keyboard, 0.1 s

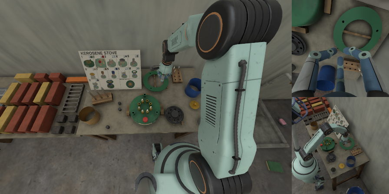R 122 607 473, -2 100 -1, 27 1 96, 20, tips 0 -18 147, 16 9 147, -16 9 147. Base. Head 0 62. Camera 747, 0 89 46, 100 0 0

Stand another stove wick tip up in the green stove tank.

> d16 f4 w18 e1
